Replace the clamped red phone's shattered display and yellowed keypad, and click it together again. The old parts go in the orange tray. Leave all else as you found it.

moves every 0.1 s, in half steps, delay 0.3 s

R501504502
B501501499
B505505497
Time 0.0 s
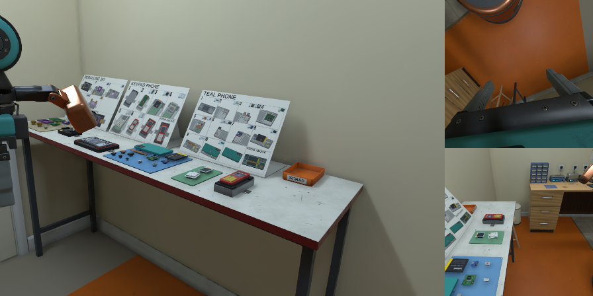C516 R410557371500600500438500578110

B509511495
B514517492
R501502502 B519523489
B524528486
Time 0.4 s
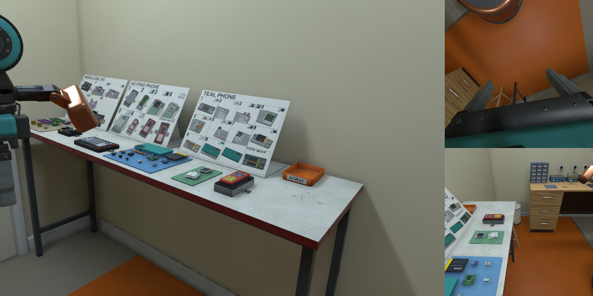C516 R410557372500600500438500579110

B529533483
B532537481
B538541477
B540545477
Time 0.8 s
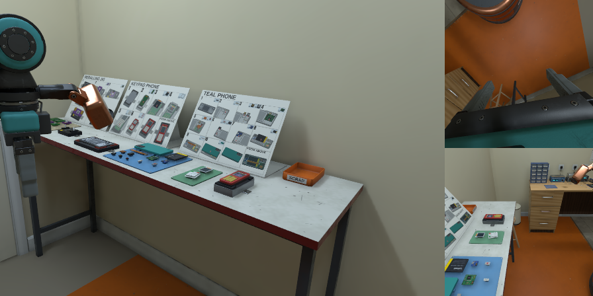C516 R415557382500600500441500581110

B543549476
B544551474
B547553472
B550555472
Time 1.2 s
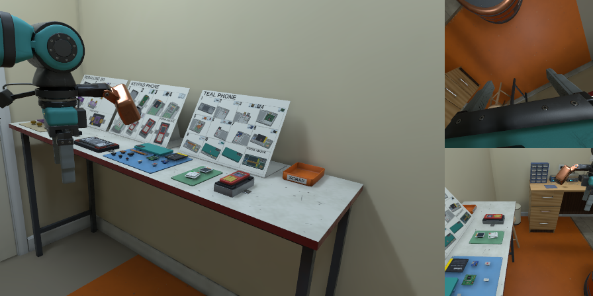C516 R424557399500600500446500584110

B551556472
B549556471
B549557470
B550557470
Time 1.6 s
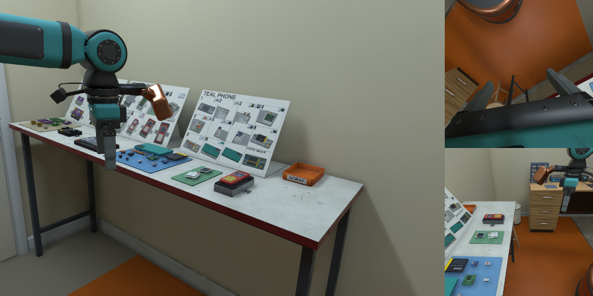C516 R437557420500600500453500588110

B549556472
B547553473
B545551473
B543549474
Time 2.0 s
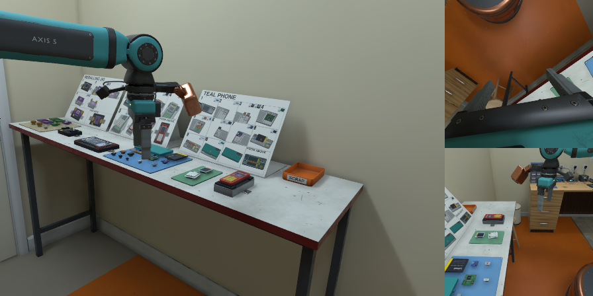C516 R453557440500600500461500592110

B540546476
B537542479
B534538481
B529534483
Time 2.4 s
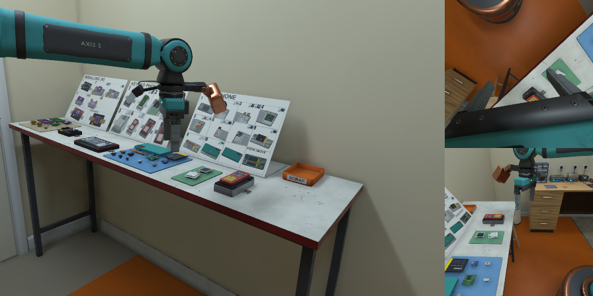C516 R468557457500600500468500595110

B525529485
B520523488
B516518491
B510513494
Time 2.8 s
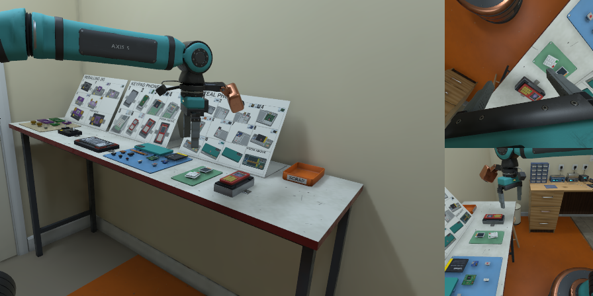C516 R479557469500600500473500596110

B506507496
hold
hold
hold
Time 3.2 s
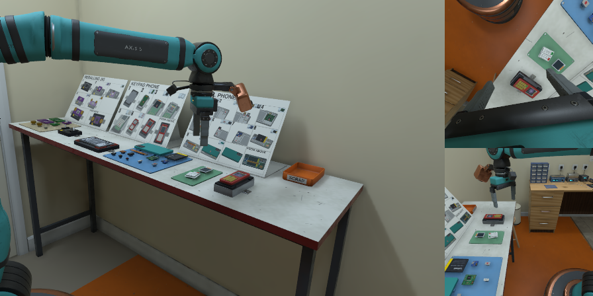C516 R485557474500600500475500597110

hold
R503504500500510500500
R508506504500522500500
R518512507500544500500
R526516511500562500500
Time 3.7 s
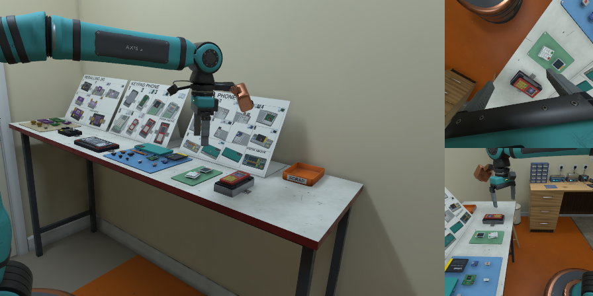C516 R485557474500600500475500597110

R534520515500580500500
R538522517500590500500
R542524519499596498500
R540524517499596498500
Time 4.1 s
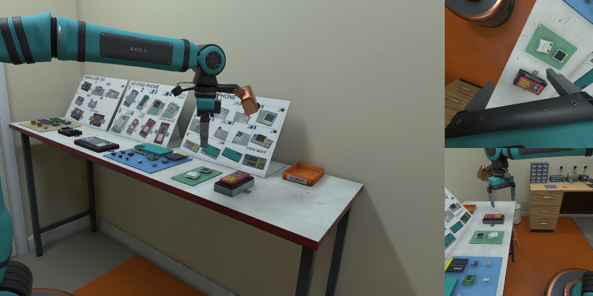C516 R488558475500600500498500600110

R540526517499596498500
R540526517500596500460
R540528517500596500460
R540528517500596500460
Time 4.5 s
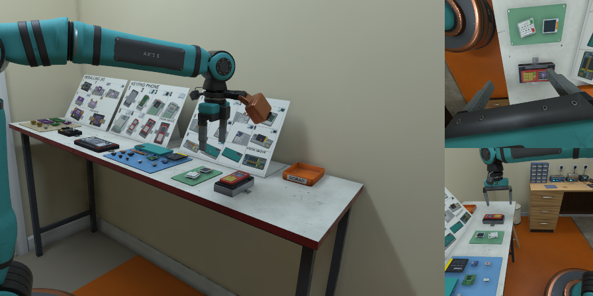C516 R495562478500600500552500585110

R536530515500596500476
R536532515500596500500
R534536515500596500500
R532538513500596500500
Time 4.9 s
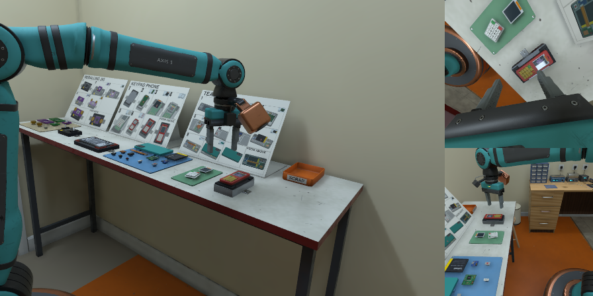C516 R503567481500600500591500541066

R522538509500588500500
R514538505500578500500
R507534502500558500500
R503526500500538500500
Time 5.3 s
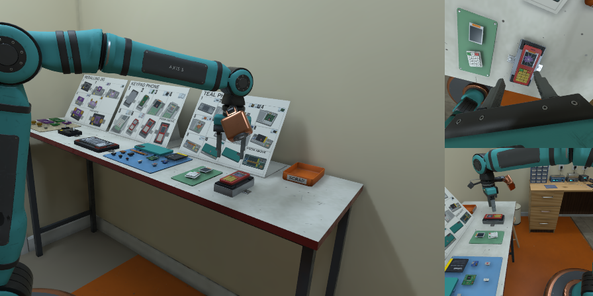C516 R509573484500600500598500482061

R500516500500520500500
R497510500
hold
hold
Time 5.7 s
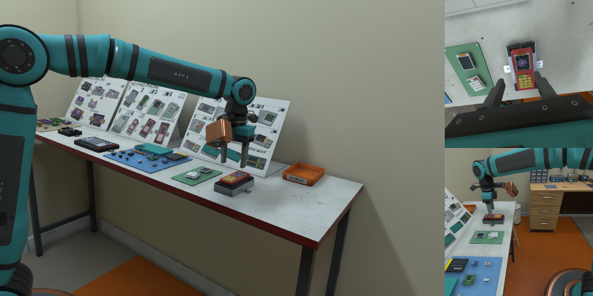C516 R511579485500600500584500445061

R499500498
hold
hold
hold
hold
